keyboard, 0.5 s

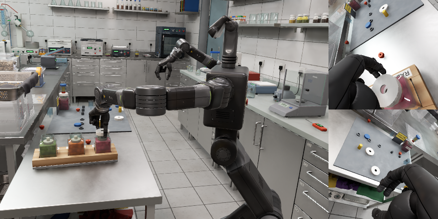R 10 282 1766, 0 100 0, -100 0 4, 30, tips 15 25 125, 24 69 126, 6 69 125, -10 40 66, -21 39 60. L -254 452 1236, 0 100 -1, 44 -1 -90, 72, tips 15 -3 124, 23 -90 126, 6 -91 125, -10 -40 66, -22 -39 60. Base. Camera 585, 1 26 96, 100 -5 0

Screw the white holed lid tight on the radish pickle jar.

L> q43
